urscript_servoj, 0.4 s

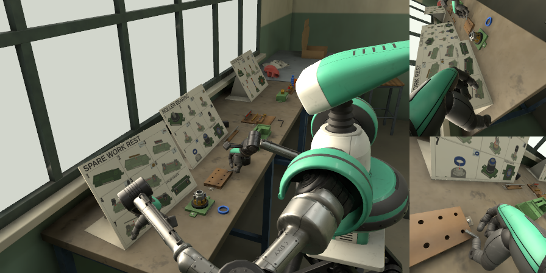R joints 5 34 -8 125 0 -94 68, 455 -317 15, 13 5 -99, 67 -74 5, 6, tips 17 32 106, 18 62 108, 7 43 74, -10 40 66, -22 40 59. L joints 52 74 -41 107 103 -66 -73, 496 283 147, 42 7 -91, -2 100 6, 39, tips 15 -10 125, 15 -83 126, 6 -44 74, -10 -40 66, -22 -39 59. Torso joints 274. Base. Camera -14 896 782, 40 -81 -42, -90 -43 -3
servoj([0.0865, 0.5851, -0.1326, 2.1765, 0.0070, -1.6359, 1.1800]) # right
rq_move(239) # right
set_thumb([0.017, 0.032, 0.106]) # right
set_index([0.018, 0.062, 0.108]) # right
set_middle([0.007, 0.043, 0.074]) # right
set_ring([-0.010, 0.040, 0.066]) # right
set_little([-0.022, 0.040, 0.059]) # right
servoj([0.9147, 1.2880, -0.7096, 1.8626, 1.7939, -1.1459, -1.2818]) # left
rq_move(152) # left
set_thumb([0.015, -0.010, 0.125]) # left
set_index([0.015, -0.083, 0.126]) # left
set_middle([0.006, -0.044, 0.074]) # left
set_ring([-0.010, -0.040, 0.066]) # left
set_little([-0.022, -0.039, 0.059]) # left
set_torso([0.274])
set_base([0.000, 0.000, 0.0000])

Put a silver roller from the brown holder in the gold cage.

servoj([0.1257, 0.5868, -0.1177, 2.2071, 0.0305, -1.6986, 1.1545]) # right
set_thumb([0.018, 0.031, 0.106]) # right
set_middle([0.007, 0.044, 0.073]) # right
set_little([-0.022, 0.040, 0.058]) # right
set_index([0.015, -0.084, 0.126]) # left
set_little([-0.021, -0.040, 0.059]) # left
set_base([0.000, 0.000, 0.0001])
